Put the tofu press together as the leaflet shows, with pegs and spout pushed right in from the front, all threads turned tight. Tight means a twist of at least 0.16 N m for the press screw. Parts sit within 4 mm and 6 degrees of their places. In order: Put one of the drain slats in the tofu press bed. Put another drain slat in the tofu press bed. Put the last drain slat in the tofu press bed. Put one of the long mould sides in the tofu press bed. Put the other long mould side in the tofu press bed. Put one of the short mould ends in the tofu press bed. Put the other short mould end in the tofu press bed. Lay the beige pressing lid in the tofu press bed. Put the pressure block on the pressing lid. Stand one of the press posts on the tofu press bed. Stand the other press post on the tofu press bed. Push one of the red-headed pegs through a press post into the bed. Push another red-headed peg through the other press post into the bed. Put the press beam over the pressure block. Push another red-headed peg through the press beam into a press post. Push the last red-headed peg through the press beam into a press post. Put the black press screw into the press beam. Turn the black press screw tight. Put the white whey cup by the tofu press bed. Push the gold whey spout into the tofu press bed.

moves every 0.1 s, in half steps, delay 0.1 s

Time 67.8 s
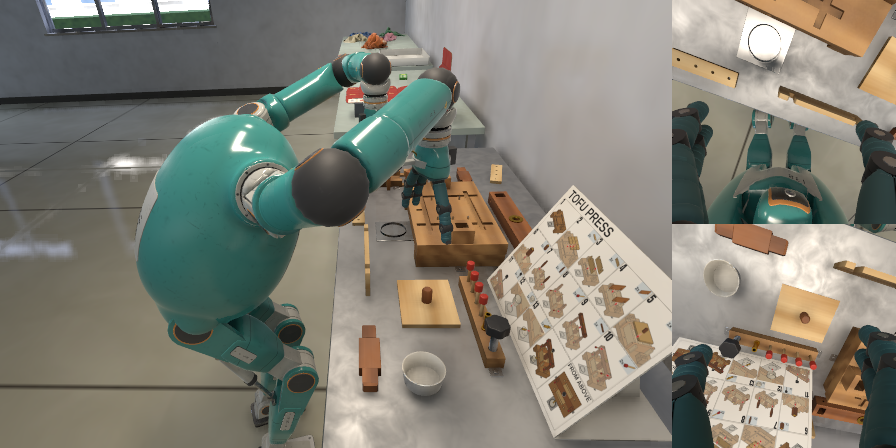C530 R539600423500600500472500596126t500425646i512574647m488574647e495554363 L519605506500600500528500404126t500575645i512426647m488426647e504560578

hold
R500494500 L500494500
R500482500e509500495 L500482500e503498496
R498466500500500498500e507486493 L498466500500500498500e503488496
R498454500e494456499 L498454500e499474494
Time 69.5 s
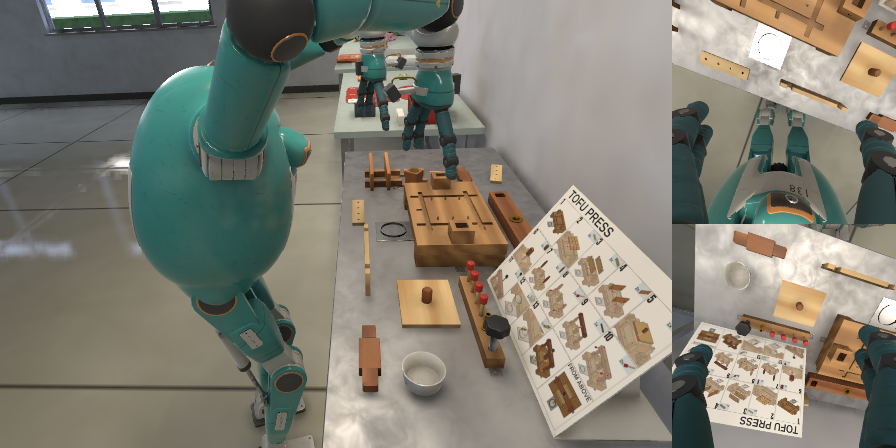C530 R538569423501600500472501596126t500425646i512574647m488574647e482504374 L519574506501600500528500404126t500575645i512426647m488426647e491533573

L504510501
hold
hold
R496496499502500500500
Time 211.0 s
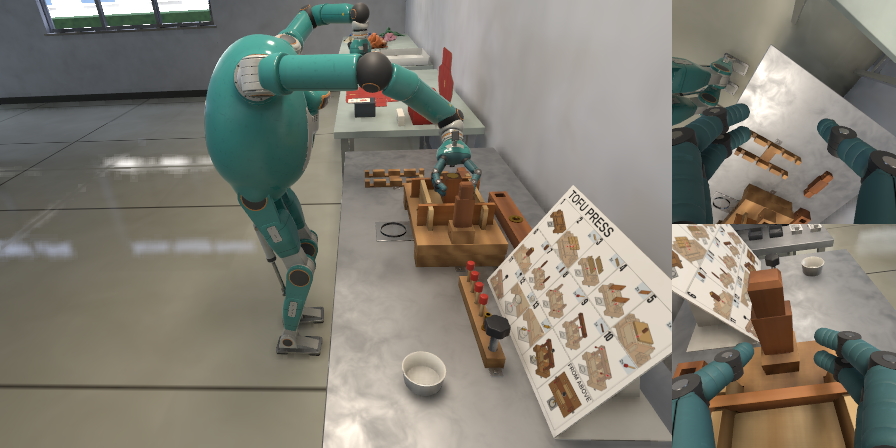C530 R569619497492554416401507514050t500466646i512533647m488533647e518547515 L519588687499600499588501548060t500539646i512462647m488462647e468534741

R430452529532528465500t500505500i500495500m500495500e448432422
R426458528532528465500t500505500i500495500m500495500
R428454529534530467500t500503499i500498500m500498500
R429456527536532469500t500510498i500493499m500493499
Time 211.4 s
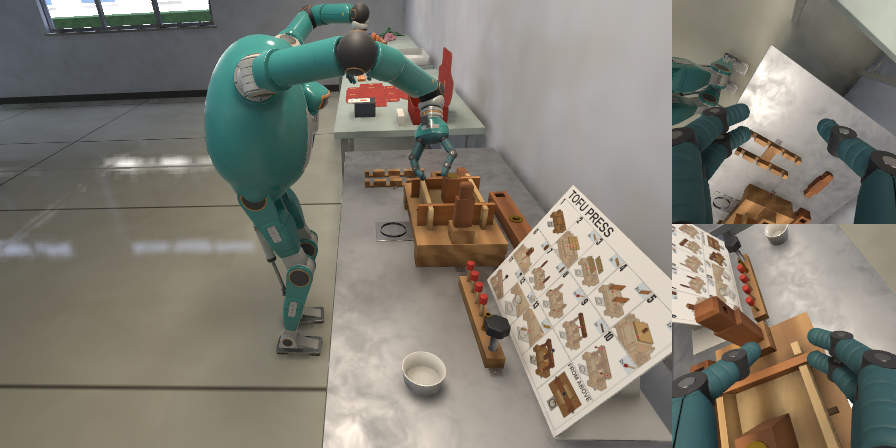C530 R554610504494575434411526538039t500471646i512528647m488528647e505534499 L519588687499600499588501548060t500539646i512462647m488462647e467534741

R429456527535536471500t500503499i500498499m500498499
R429458527535538475500t500507499i500494499m500494499
R429458527536540480500t500497501i500501501m500501501
R429458527536540482500t500496501
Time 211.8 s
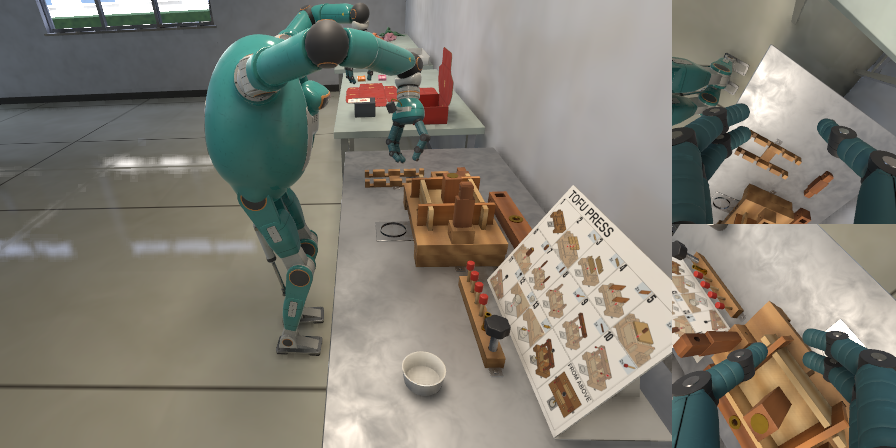C530 R538601511496590457431529567029t500477645i512524646m488524646e489529485 L519588687499600499588501548060t500539646i512462647m488462647e468534741

R429458527535542486500
R429460527536542488500i500501500m500501500
R431460527536542490500
R433462525534540491500
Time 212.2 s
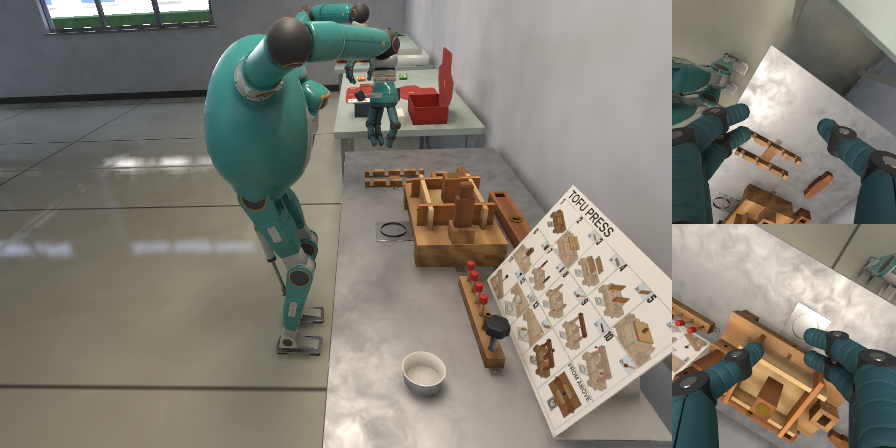C530 R522592517497599484459514590036t500473645i512526647m488526647e469527476 L519588687499600499588501548060t500539646i512462647m488462647e468534741

R446470521528532492500
R459478515521524495500
R478488509512512500500
R496496501504504501500
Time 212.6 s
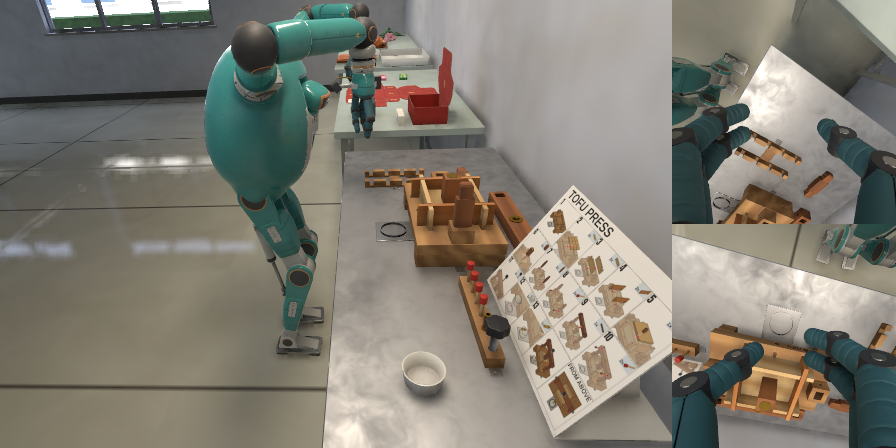C530 R513587521500600500477500597036t500473645i512526647m488526647e456528472 L519588687499600499588501548060t500539646i512462647m488462647e468534741

R502500500
hold
hold
B501498499
B502494497
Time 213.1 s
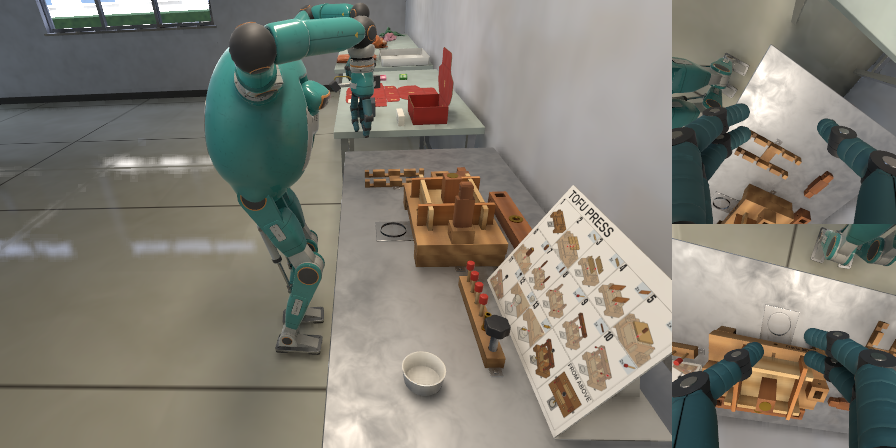C530 R513587521500600500477500597036t500473645i512526647m488526647e456528472 L519588687499600499588501548060t500539646i512462647m488462647e468534741

B503490494
B504486492
B505482490
B506479488
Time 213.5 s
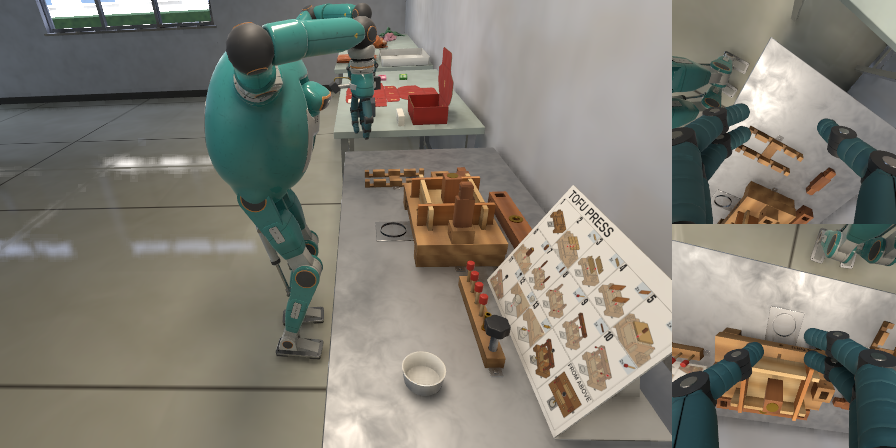C530 R513587515500600500479500598036t500473645i512526647m488526647e455528466 L522588681499600499589501546060t500539646i512462647m488462647e472534734

B507476486
B508473484
B508470482
B509467481
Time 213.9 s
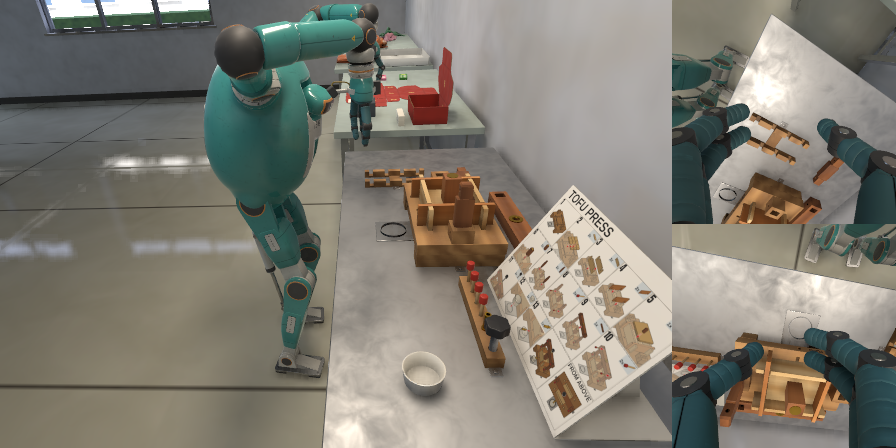C530 R512587501500600500483500599036t500473645i512526647m488526647e451528453 L528588666499600499591501542060t500539646i512462647m488462647e481534721

B509465480
B510464479
B510463478
B510463478
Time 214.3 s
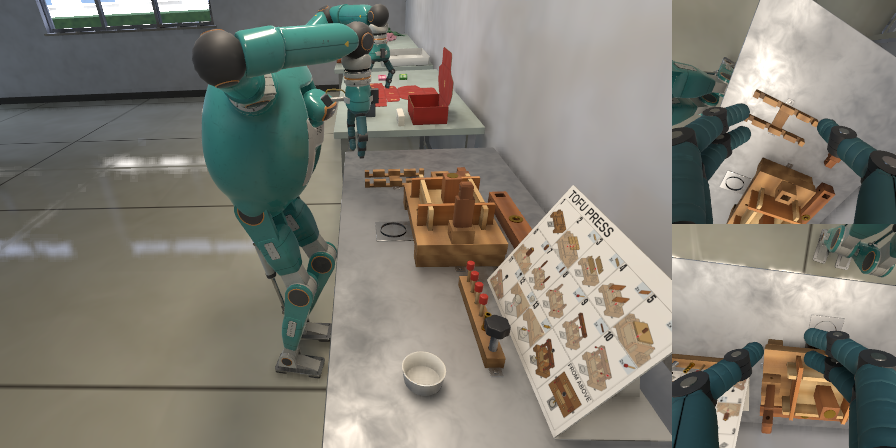C530 R508587480500600500490500599036t500473645i512526647m488526647e444528437 L535588644499600500593501536060t500539646i512462647m488462647e492534702

B511463478
B511462478
B510463479
B510464479
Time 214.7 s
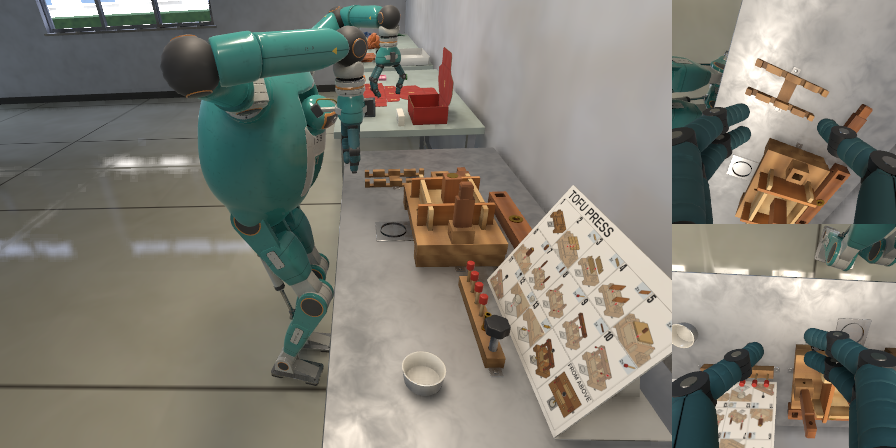C530 R504587459500600500496500600036t500473645i512526647m488526647e437528420 L541588621499600500595501530060t500539646i512462647m488462647e502534681

B510465480
B509467481
B508470482
B508473484
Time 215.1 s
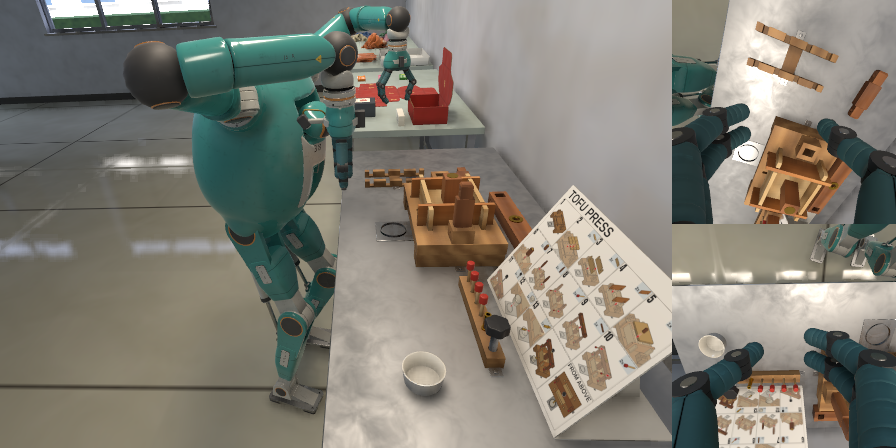C530 R498587440500600500502500600036t500473645i512526647m488526647e429528406 L545588599499600500597501524060t500539646i512462647m488462647e510534663

B507475486
B506478487
B505482489
B504486492
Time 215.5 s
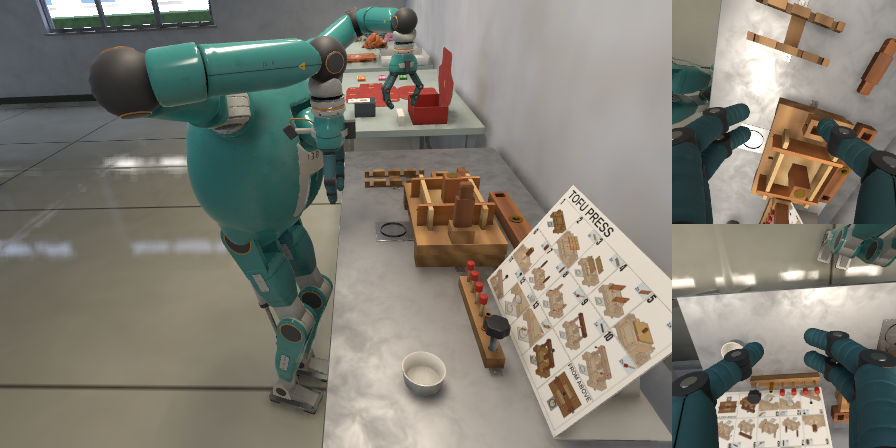C530 R493587427500600500507500600036t500473645i512526647m488526647e424528396 L547588584499600500598501520060t500539646i512462647m488462647e515534650

B503490494
B502494496
hold
hold
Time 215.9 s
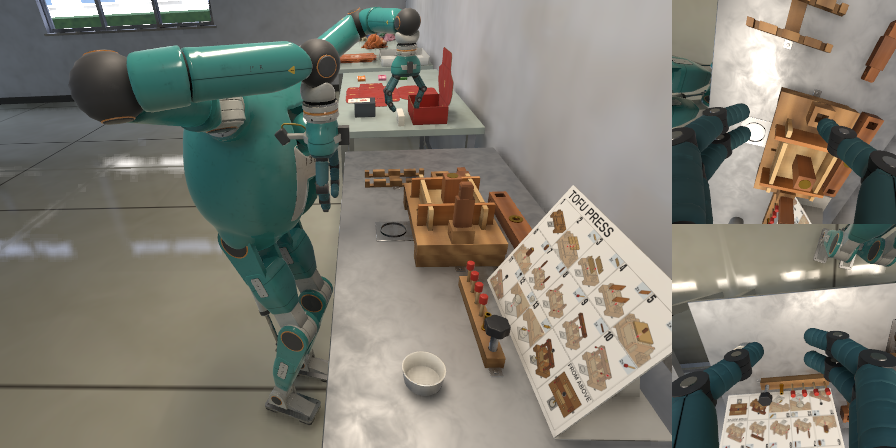C530 R491587422500600500508500600036t500473645i512526647m488526647e422528394 L548588578499600500598501518060t500539646i512462647m488462647e516534646

hold
L517516507504502501500
L537534512508504499500
L554552519512506498500
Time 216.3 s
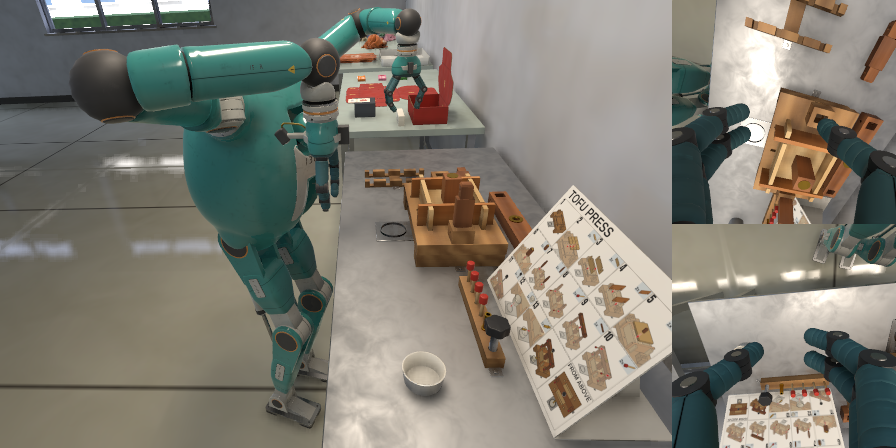C530 R491587423500600500508500600036t500473645i512526647m488526647e422528394 L550590580499600502599501517060t500539646i512462647m488462647e518536645

L565564525516508499500
L572570528518510499500
L574572529516510499500
L574572529516510499500
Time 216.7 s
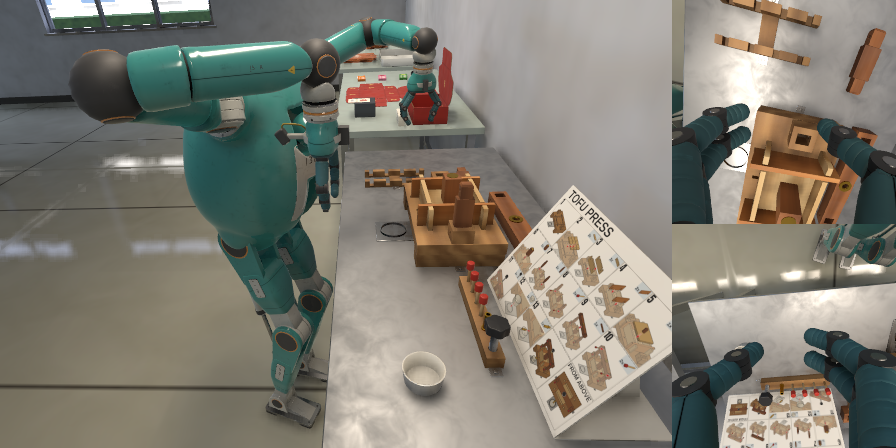C530 R491587423500600500508500600036t500473645i512526647m488526647e422528394 L565604585500599514599499511060t500539646i512462647m488462647e527544640

L572570528518510499500
L572570528518510499500
L574572529518508499500
L574572529518508499500
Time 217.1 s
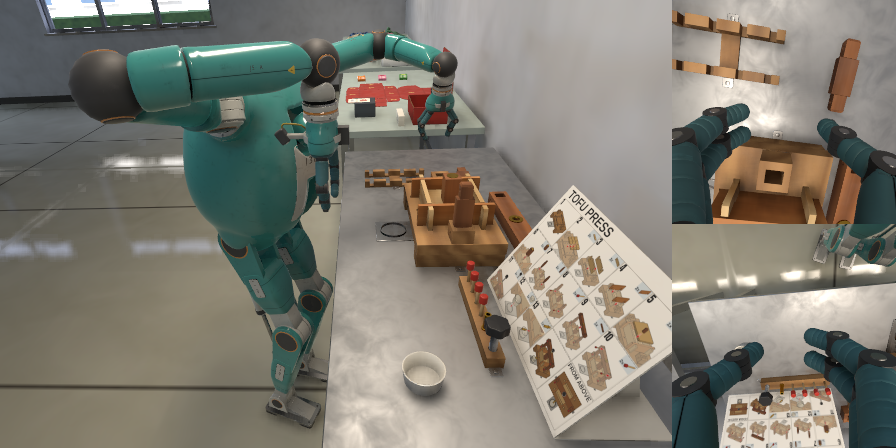C530 R491587423500600500508500600036t500473645i512526647m488526647e422528394 L581620592501596526600498503060t500539646i512462647m488462647e535554633

L575572527518510499500
L575570527518510499500
L573570526518510499500
L571574526516508501500
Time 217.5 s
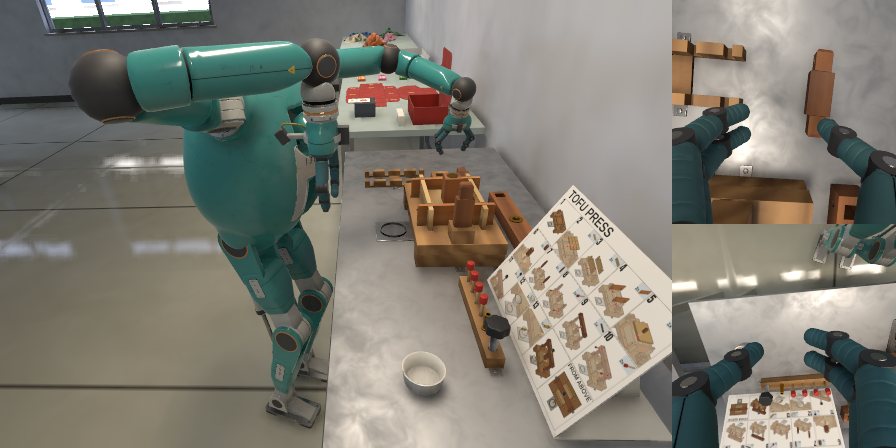C530 R491587423500600500508500600036t500473645i512526647m488526647e422528394 L597636598502592539600499497060t500539646i512462647m488462647e543565622

L565574523514508500500
L544566515510506500500
L521554508
L508530501
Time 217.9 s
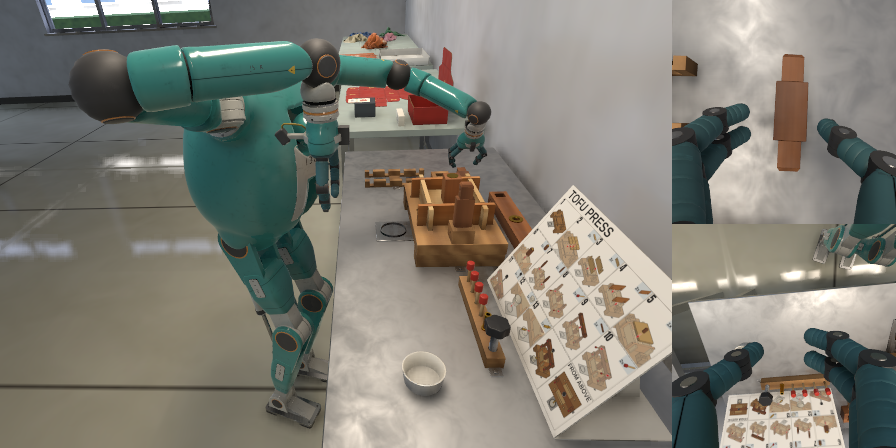C530 R491587423500600500508500600036t500473645i512526647m488526647e422528394 L609651603503588548600501492060t500539646i512462647m488462647e547574611

L502510500
L500500500500500498500
hold
hold
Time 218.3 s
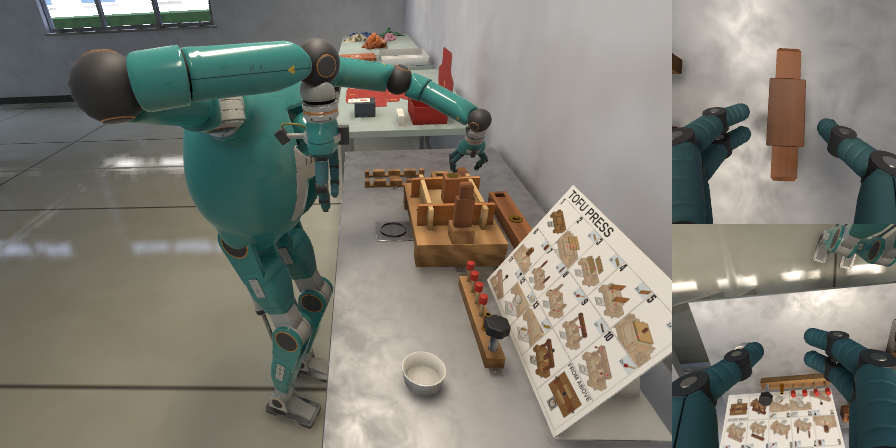C530 R491587423500600500508500600036t500473645i512526647m488526647e422528394 L609653603504588548600500492060t500539646i512462647m488462647e547575611

hold
hold
L502500498
hold
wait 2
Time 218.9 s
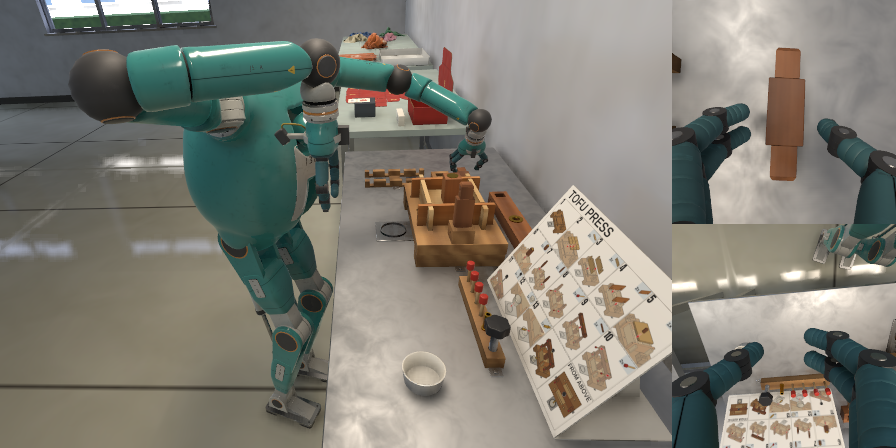C530 R491587423500600500508500600036t500473645i512526647m488526647e422528394 L609653603504588548600500492060t500539646i512462647m488462647e547575610

L504514501
L506530503
L504542503
L502542500
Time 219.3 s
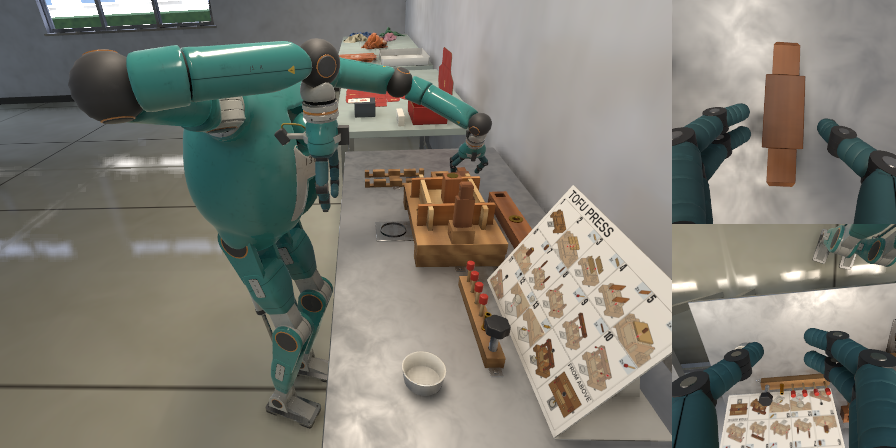C530 R491587423500600500508500600036t500473645i512526647m488526647e422528394 L610659603504588548600500492060t500539646i512462647m488462647e547578608

L500534500
L500524502
L500512500
hold
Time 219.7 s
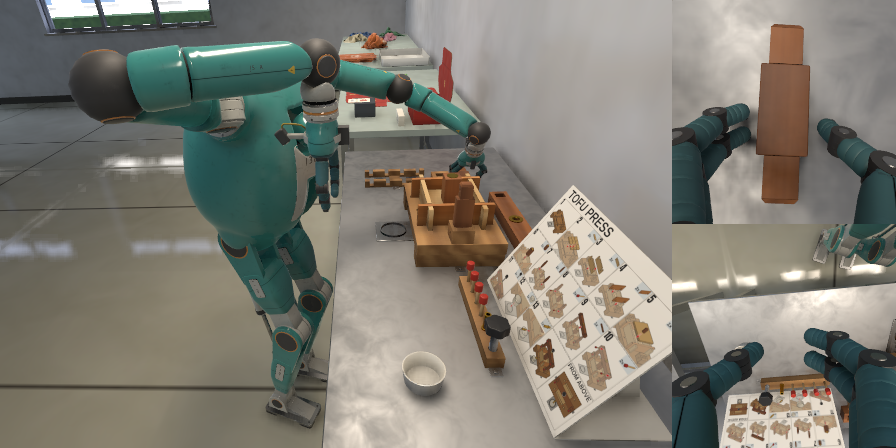C530 R491587423500600500508500600036t500473645i512526647m488526647e422528394 L610664603504588548600500492060t500539646i512462647m488462647e547581605

hold
Lt500496500i500504500m500504500
Lt500488500i500512500m500512500
Lt500488500i500512500
Lt500489500i500511500m500512500
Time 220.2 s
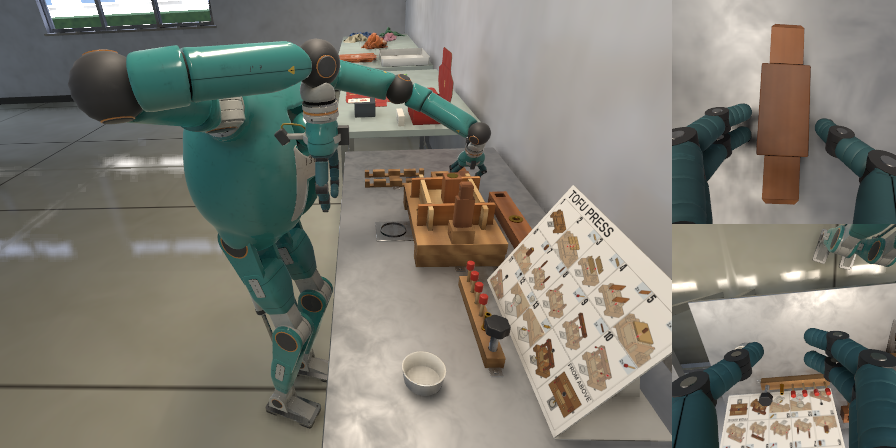C530 R491587423500600500508500600036t500473645i512526647m488526647e422528394 L610664603503588548600501492048t500532646i512468647m488465647e547581605

Lt500499500i500501500m500505500
Lm500505500
Lt500489497i500508498m500506499
Lt500479493i500515496m500513497
Lt500473490i500521494m500519495
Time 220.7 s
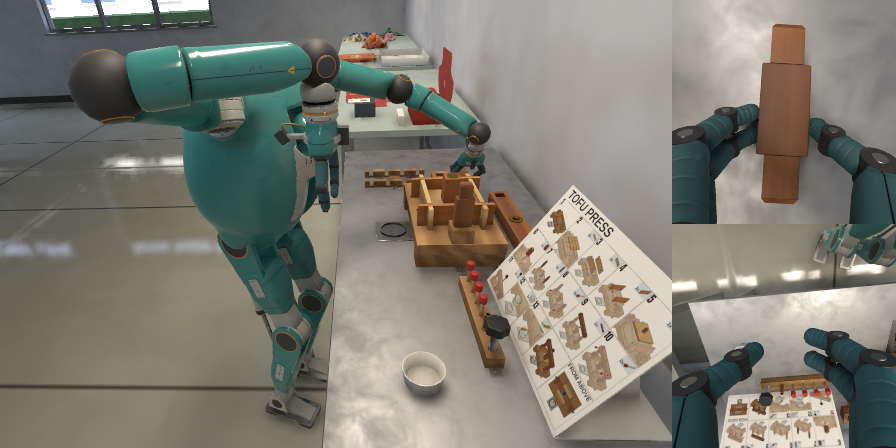C530 R491587423500600500508500600036t500473645i512526647m488526647e422528394 L610664603503588548600501492040t500527646i512471647m488470647e547581605

Lt500476491
hold
Lm500520495
hold
L502500498
L500480498
L498454498496500499500
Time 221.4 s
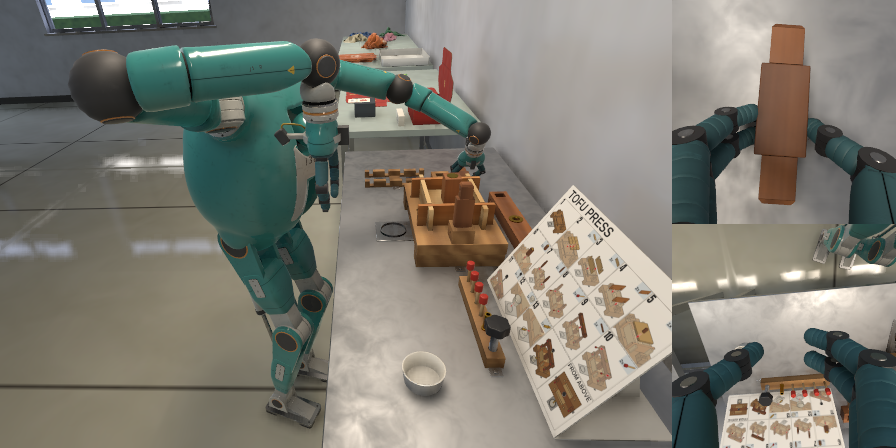C530 R491587423500600500508500600036t500473645i512526647m488526647e422528394 L610663603503588548600501492038t500526645i512471647m488471646e547581606

L491426490480498501500t500482494i500517495m500514496
L481412481461498502500
L476410476449498502500t500480493i500518495m500516496e468436584
L472414473443500503500t500478492i500520494m500518495
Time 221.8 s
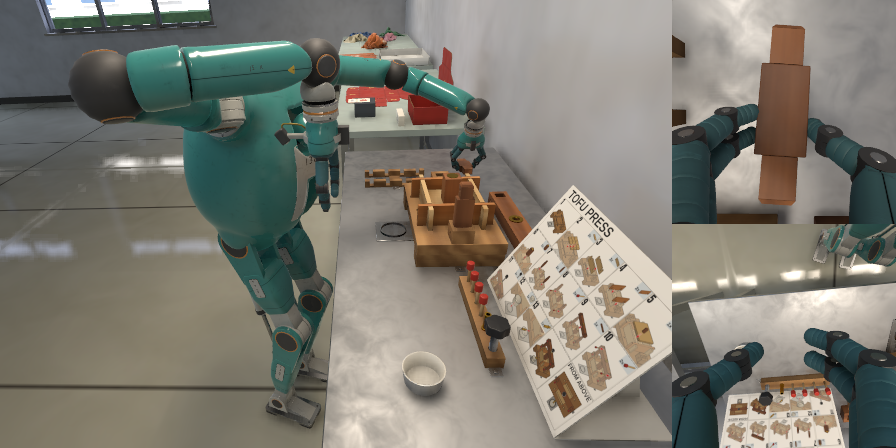C530 R491587423500600500508500600036t500473645i512526647m488526647e422528394 L607645599503597524600499493038t500526645i512471647m488471646e543568621

L469418468442500505500t500476491i500521494m500519495
L467422466440500504500
L466426462440498504500
L463434457440498504500
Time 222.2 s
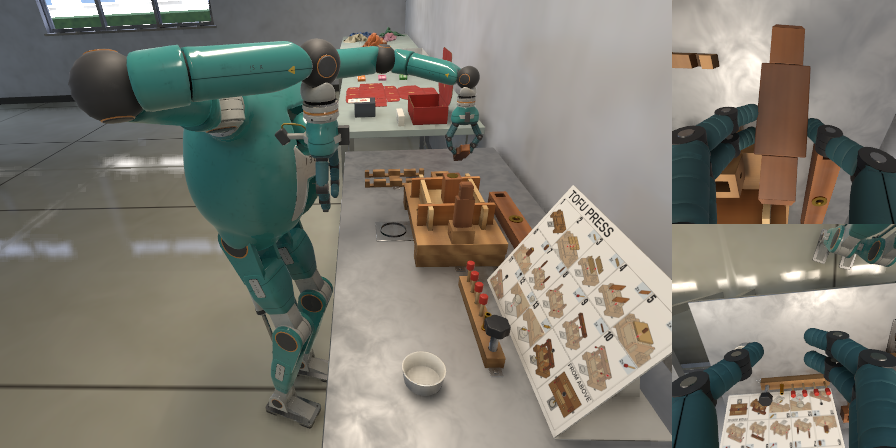C530 R491587423500600500508500600036t500473645i512526647m488526647e422528394 L599628590500598481600499494038t500526645i512471647m488471646e533560635

L456444450441500502500
L451452443441500502500
L446460436440500504500
L444464434438500506500
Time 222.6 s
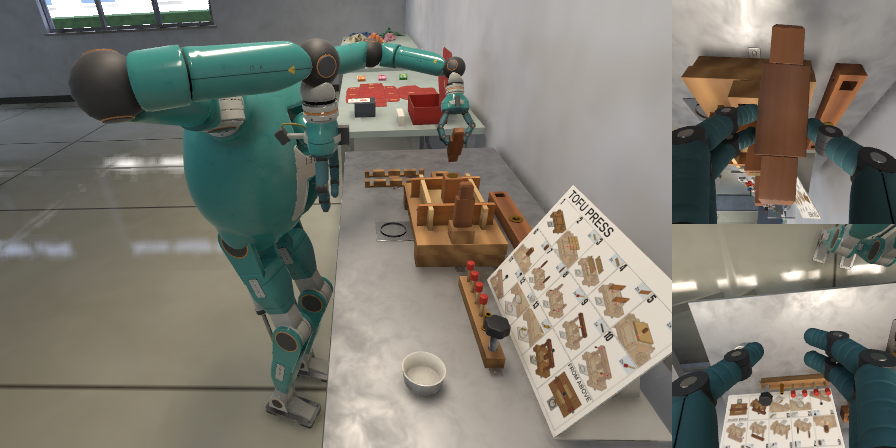C530 R491587423500600500508500600036t500473645i512526647m488526647e422528394 L589617577498581441600498495038t500526645i512471647m488471646e524558645

L446470436440500504500
L451478441447500503500
L463496457459500503500
L478514474473500504500
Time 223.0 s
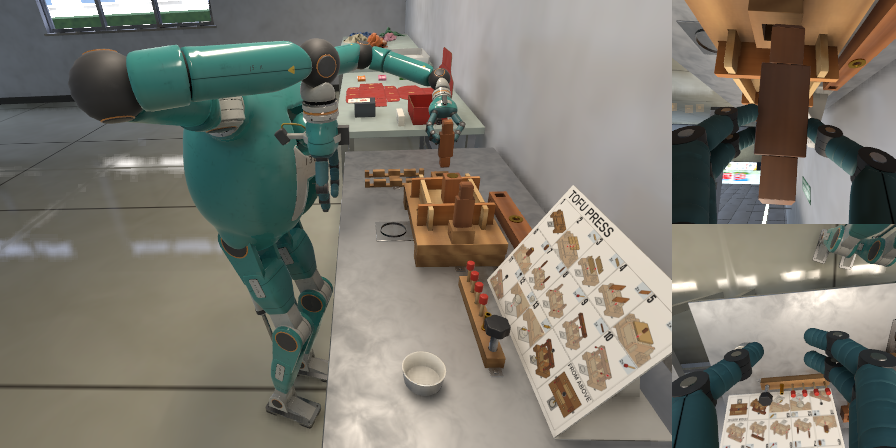C530 R491587423500600500508500600036t500473645i512526647m488526647e422528394 L578611564497553415600499496038t500526645i512471647m488471646e517562649

L490514488488500502500
L497506495
hold
L500502500
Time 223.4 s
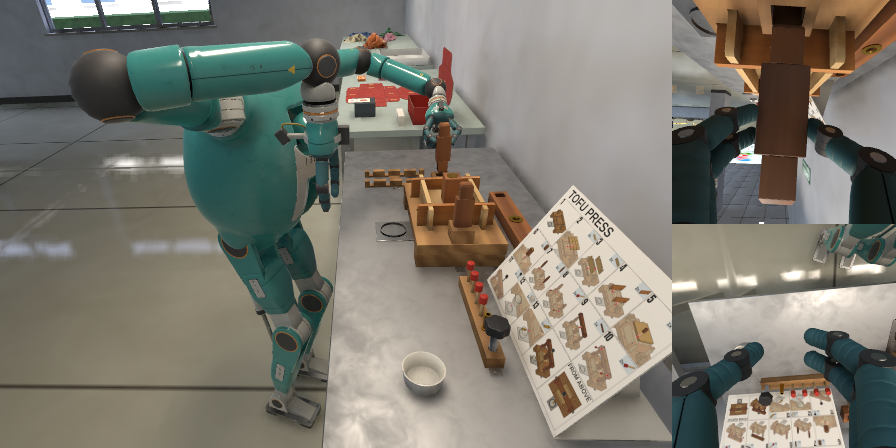C530 R491587423500600500508500600036t500473645i512526647m488526647e422528394 L577613563496548412600500496038t500526645i512471647m488471646e516565650

hold
L502506502500502502500
L502508502501504504500
L502510502501506504500
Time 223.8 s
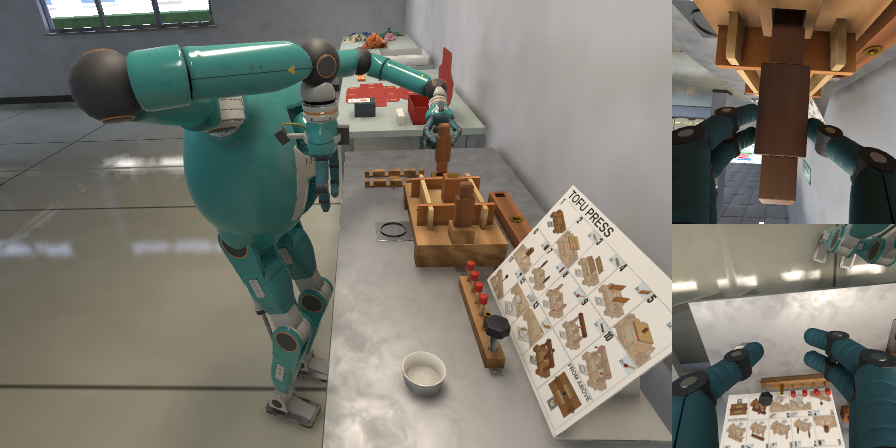C530 R491587423500600500508500600036t500473645i512526647m488526647e422528394 L577614563494548413600502494038t500526645i512471647m488471646e517566649

L502510502502504502500
L502512502502502500500
L500512500
L500512500
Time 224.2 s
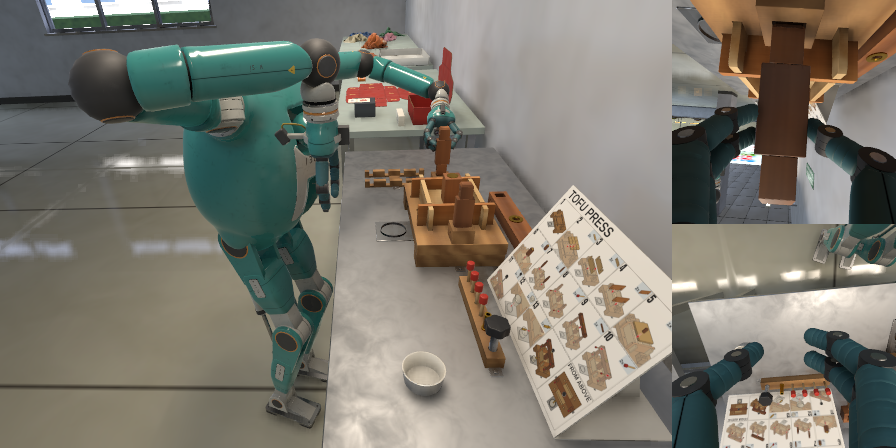C530 R491587423500600500508500600036t500473645i512526647m488526647e422528394 L577617563492549413600502492038t500526645i512471647m488471646e519568648

L500510500
L500510500
L500512500
L500512500
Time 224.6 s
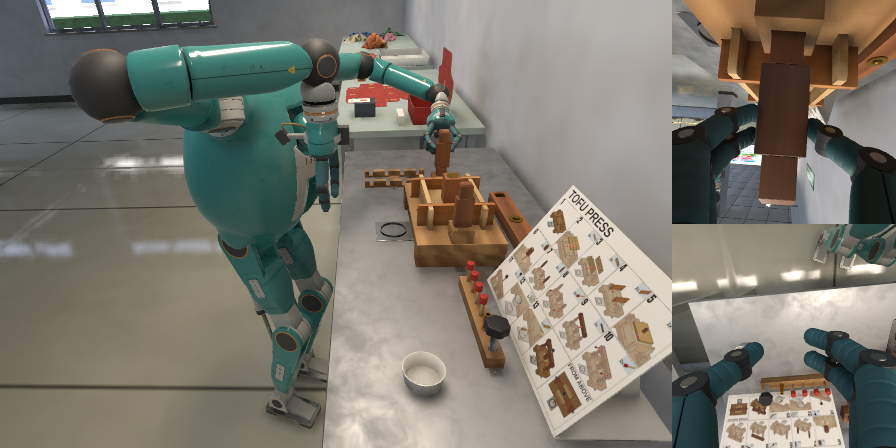C530 R491587423500600500508500600036t500473645i512526647m488526647e422528394 L577619563492549413600502492038t500526645i512471647m488471646e519569648

L500512500
L500512500
L500510500
L500510502
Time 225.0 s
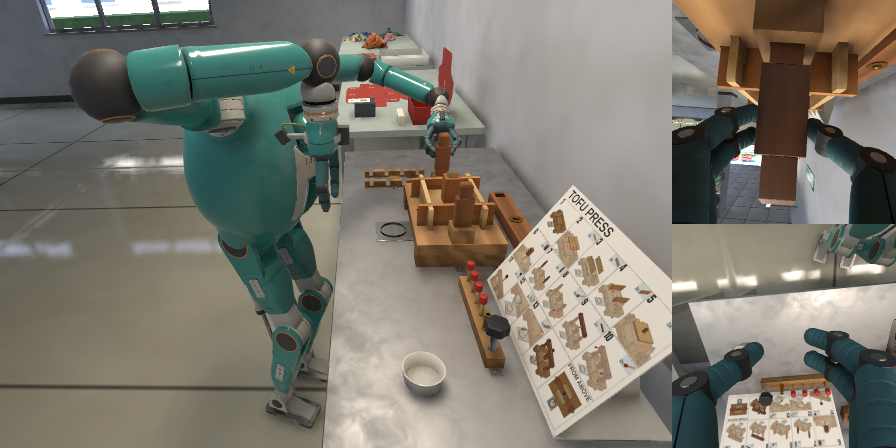C530 R491587423500600500508500600036t500473645i512526647m488526647e422528394 L577622563492549413600502492038t500526645i512471647m488471646e519571647

L500512502
L500512500
L500510500
L500510500
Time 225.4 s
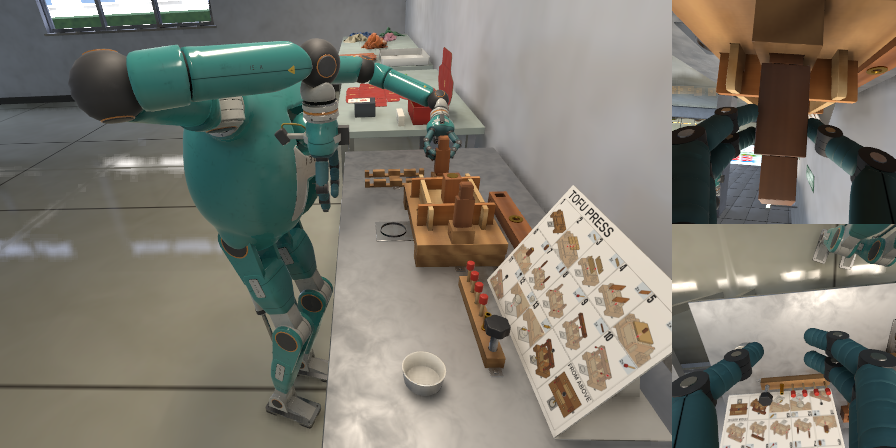C530 R491587423500600500508500600036t500473645i512526647m488526647e422528394 L577624563492549413600502492038t500526645i512471647m488471646e519572647

L500512500
L500512500
L500508500e502498500
Le502494500
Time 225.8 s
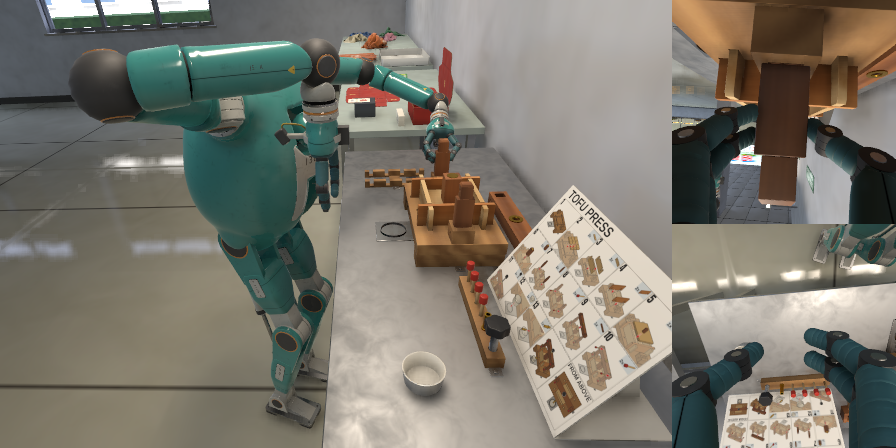C530 R491587423500600500508500600036t500473645i512526647m488526647e422528394 L577626563492549413600502492038t500526645i512471647m488471646e519573646

hold
R502500500 L500500500
Lt500477492
hold
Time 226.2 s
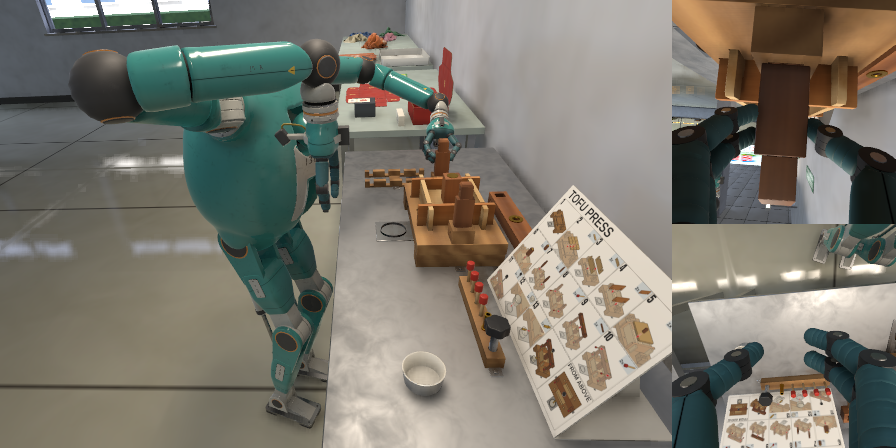C530 R491587423500600500508500600036t500473645i512526647m488526647e422528394 L577626563492549413600502492038t500526645i512471647m488471646e519573647

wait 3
L500502498t500484495i500515496m500514497
Lt500495499i500505499m500504499
Lt500501500i500499500m500499500
L500502500t500502500i500498500m500498500
Lt500503500i500497500m500497500
Lt500505500i500496500m500496500
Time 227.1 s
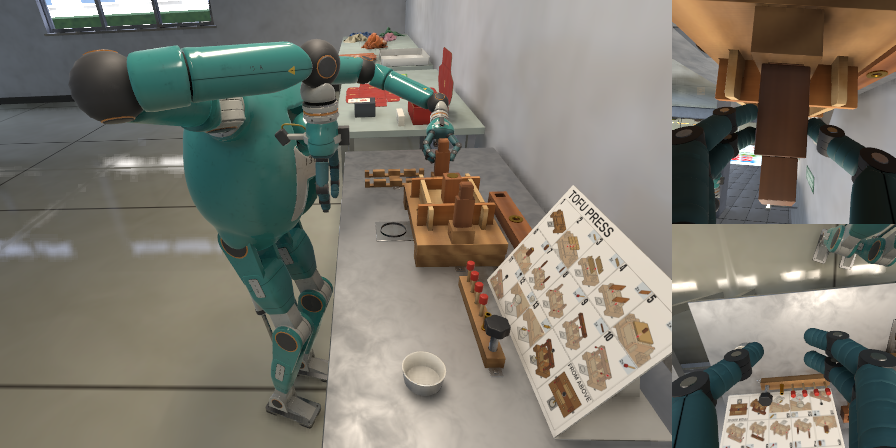C530 R491587423500600500508500600036t500473645i512526647m488526647e422528394 L577626563492549413600502492043t500529646i512469647m488469646e519573646

Lt500509500i500494500m500493500
Lt500507500i500496500m500497500
Lt500504500i500498500
hold
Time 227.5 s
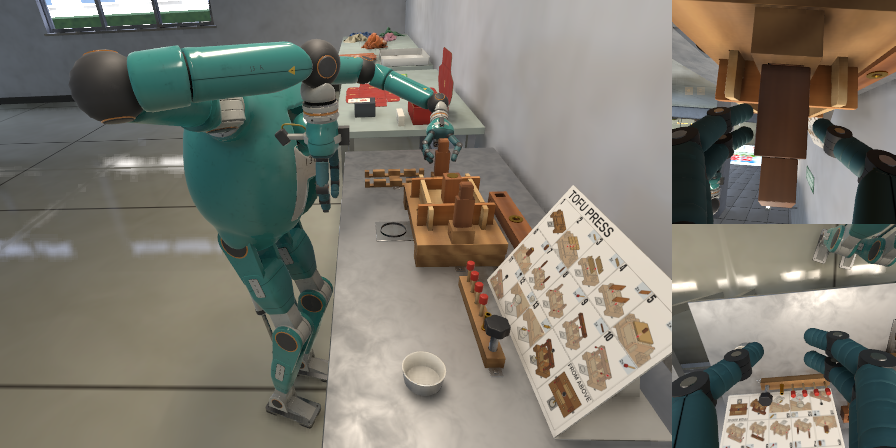C530 R491587423500600500508500600036t500473645i512526647m488526647e422528394 L577626563492549413600502492056t500537646i512464647m488464646e519573646

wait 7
L500500502
hold
hold
R502502500 L499500504
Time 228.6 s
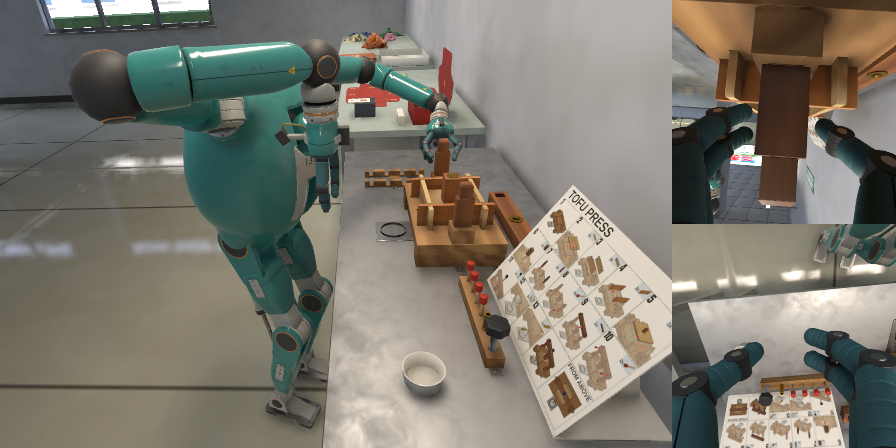C530 R491587423500600500508500600036t500473645i512526647m488526647e422528394 L577626563492549413600502492056t500537646i512464647m488464646e519573647

R517510507498506498500 L501494520
R538522516495514495500 L501484541500500498500
R559532524489522494500 L498474550507504493500
R574540531487528492500 L490466549514510486500
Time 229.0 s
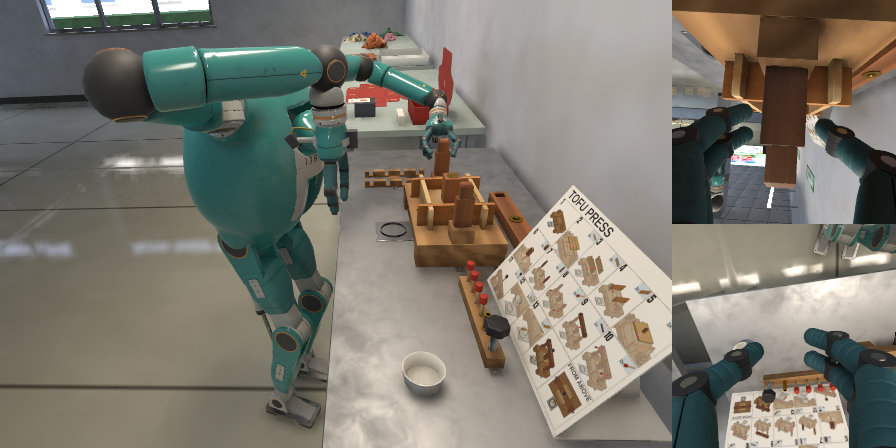C530 R499592426503600495518504598036t500473645i512526647m488526647e432527393 L577623571492551414600500491056t500537646i512464647m488464646e517568649

R584546532488530488500 L477458531524518478500
R584548532486530488500 L466454511531524471500
R584546534486532488500 L461450502536526467500
R584546534488532486500e607508530 L461450502538528468500
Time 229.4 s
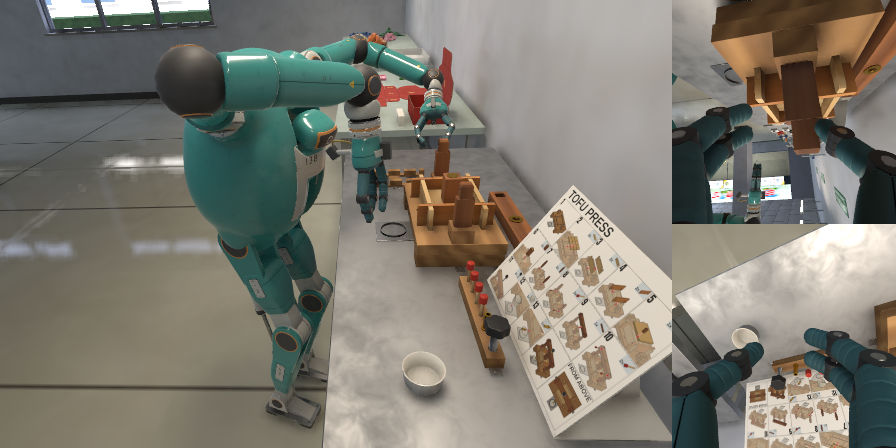C530 R518602433509598483541512591036t500473645i512526647m488526647e456528396 L570614575492570429595484473056t500537646i512464647m488464646e513551652

R585546534488530484500 L461452502537530470500
R584546532488530484500 L461452502537532474500
R584548532488530484500 L459452501536536476500
R584548532489530482500 L459452501536538480500
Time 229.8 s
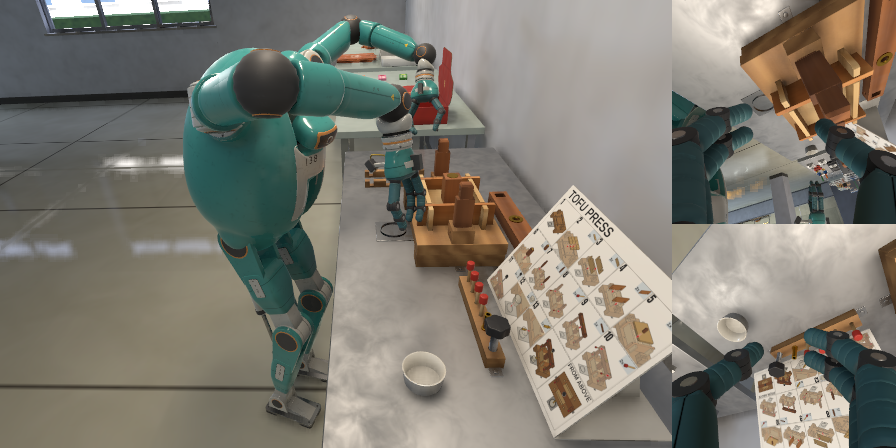C530 R537613440515595471562514578036t500473645i512526647m488526647e479533405 L562603576495589454580476445056t500537646i512464647m488464646e508537651

R584546534491528480500 L460454499537538484500
R584546534491528480500 L462454500539538486500
R584548532491528480500e574538569 L462454500538538488500
R584548532491528478500 L464456500536536490500
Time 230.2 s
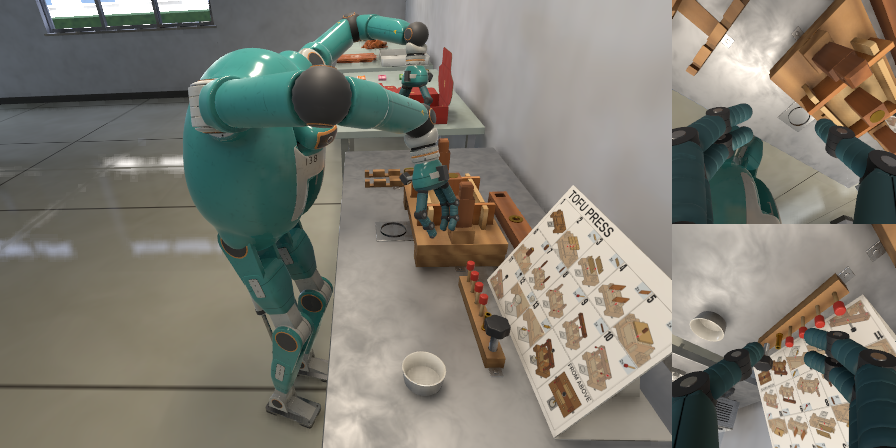C530 R555623447521590461578509561036t500473645i512526647m488526647e496541419 L553593577497598483558487419056t500537646i512464647m488464646e513539649

R582550532491526478500 L469464501530530493500
R570552528493522483500 L477476502521522495500
R546552518494514487500 L488488500512512498500
R521548508497506493500 L494496499504504501500
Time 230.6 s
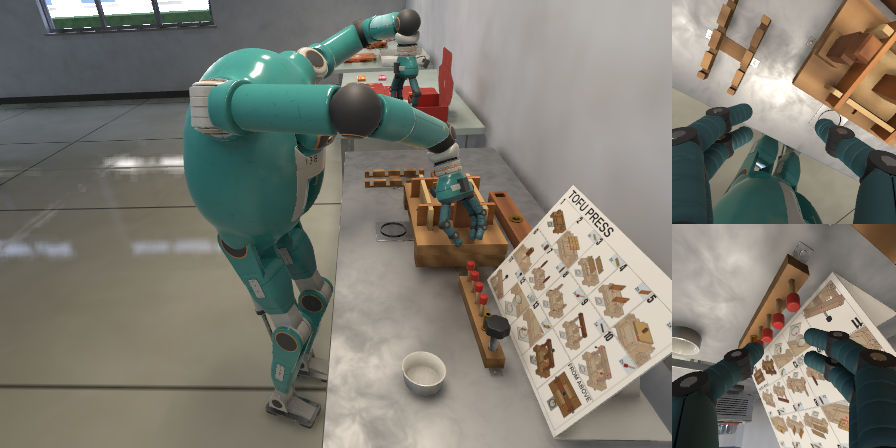C530 R570634453525584452588501548036t500473645i512526647m488526647e507553434 L548588578501600500543500410056t500537646i512464647m488464646e520543646

R506528501500502498500
R502508498
hold
hold
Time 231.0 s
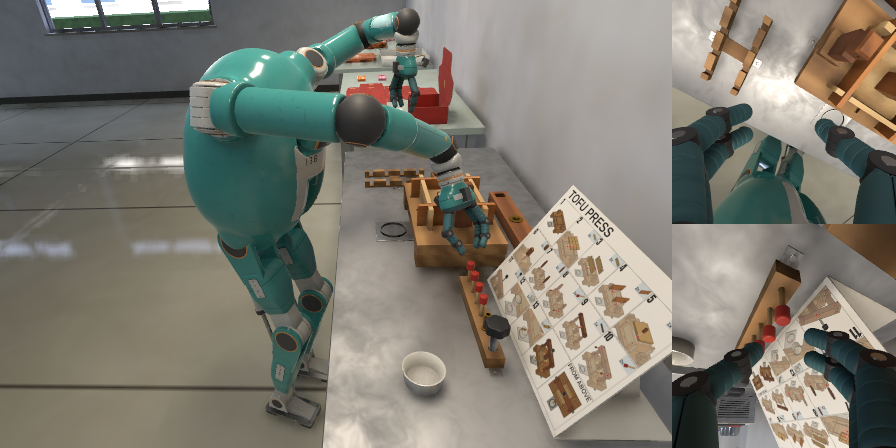C530 R571638453525584452588500547036t500473645i512526647m488526647e507555435 L548587578500600500542500409056t500537646i512464647m488464646e520543646

R501518496
R501538494500502500500
R501550496
R500548498
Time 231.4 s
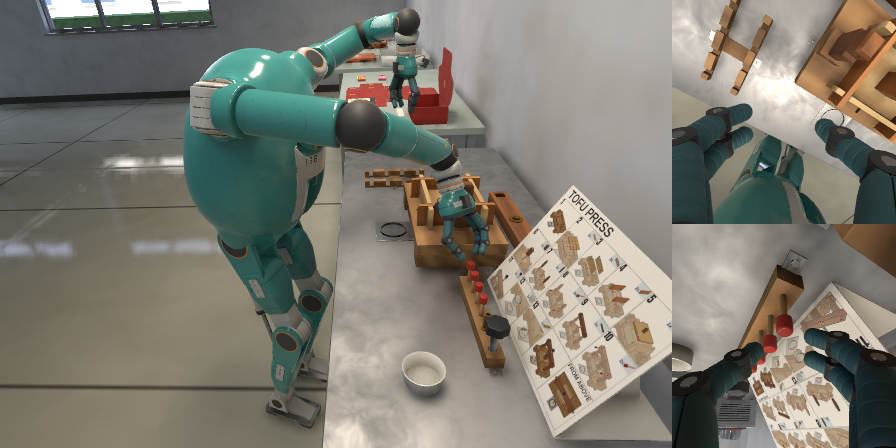C530 R571645452525584452589500546036t500473645i512526647m488526647e508560436 L548588578500600500542500409056t500537646i512464647m488464646e520543646

R498540500e502520511
R500530500
R502514500
hold
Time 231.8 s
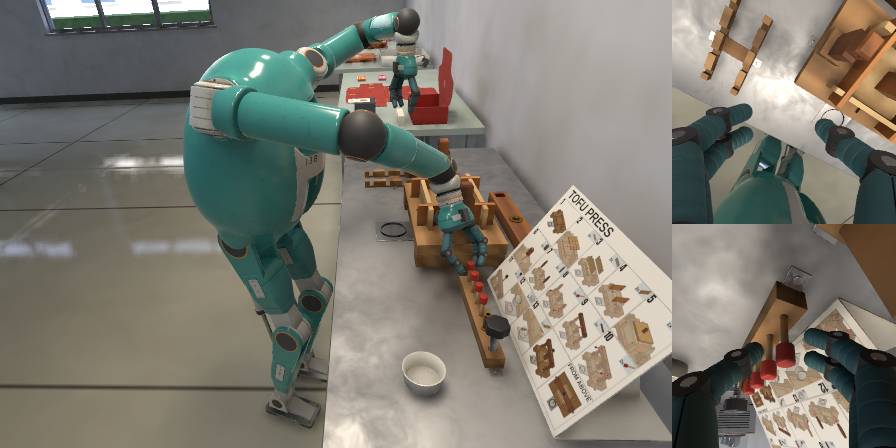C530 R571651452525584451589501546036t500473645i512526647m488526647e508564438 L548588578500600500542500409056t500537646i512464647m488464646e520543646

hold
Rt500508500i500491500m500491500
Rt500512500i500488500m500488500
Rt500512500i500488500m500488500
Rt500502499i500498499m500498499
